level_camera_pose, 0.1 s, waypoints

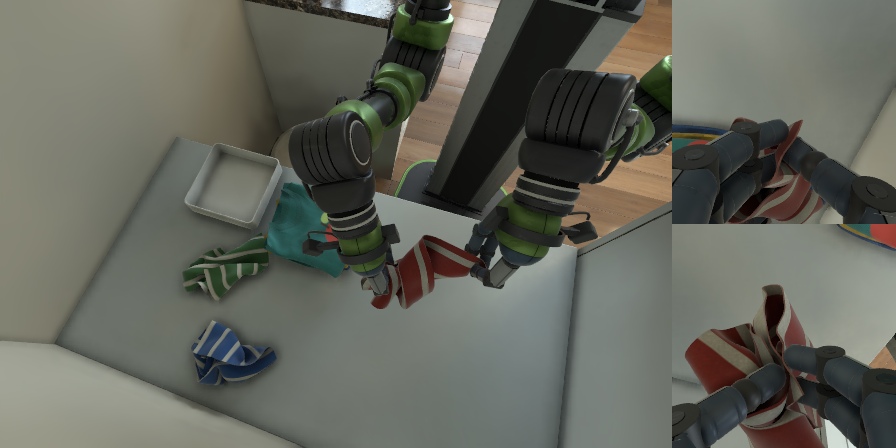R 46 550 145, 28 96 -6, -9 9 99, 0, tips 0 -8 141, 12 9 145, -12 8 144. L 179 502 134, -16 97 -15, -14 -18 -97, 0, tips 0 6 146, 12 -6 147, -12 -3 147. Base. Camera 831, -5 93 37, 100 5 0
R512638286528596494491509599000t500500500i500500500m500500500 L545626283484597485486482403000t500500500i500500500m500500500 B500500500

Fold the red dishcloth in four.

R515639286535594493494509599000t500520489i500482492m500483492 L546617284498598479490479403000t500469480i500526486m500523487
